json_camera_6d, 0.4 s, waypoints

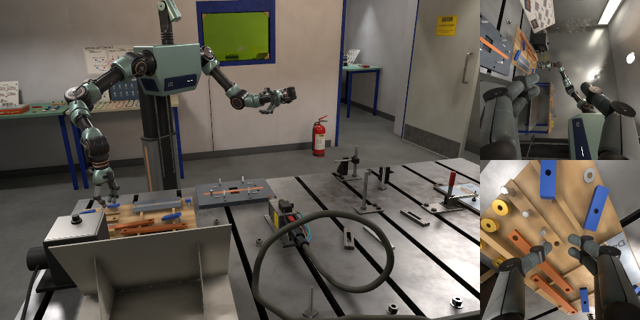R -526 165 1411, 4 93 35, 39 -34 86, 24, tips 0 -21 146, 12 20 147, -12 20 147. L 112 -284 1759, -66 31 -68, -12 -94 -32, 64, tips 0 41 146, 12 -40 147, -12 -40 147. Base. Camera 707, -4 -94 -34
{"right": {"position": [-0.526, 0.165, 1.411], "rotation": [-0.921, -0.106, 0.374, 0.387, -0.339, 0.858], "gripper": 0.024, "thumb": [0.000, -0.021, 0.146], "index": [0.012, 0.020, 0.147], "middle": [-0.012, 0.020, 0.147]}, "left": {"position": [0.112, -0.284, 1.759], "rotation": [0.738, 0.137, -0.661, -0.115, -0.939, -0.323], "gripper": 0.064, "thumb": [0.000, 0.041, 0.146], "index": [0.012, -0.040, 0.147], "middle": [-0.012, -0.040, 0.147]}, "base": [0.000, 0.000, 0.000]}

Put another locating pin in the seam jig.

{"right": {"position": [-0.636, 0.198, 1.374], "rotation": [-0.874, -0.138, 0.466, 0.485, -0.318, 0.815], "gripper": 0.025, "thumb": [0.000, -0.021, 0.146], "index": [0.012, 0.020, 0.147], "middle": [-0.012, 0.020, 0.147]}, "left": {"position": [0.111, -0.284, 1.759], "rotation": [0.738, 0.137, -0.661, -0.115, -0.939, -0.323], "gripper": 0.064, "thumb": [0.000, 0.041, 0.145], "index": [0.012, -0.040, 0.147], "middle": [-0.012, -0.040, 0.147]}, "base": [0.000, 0.000, 0.000]}
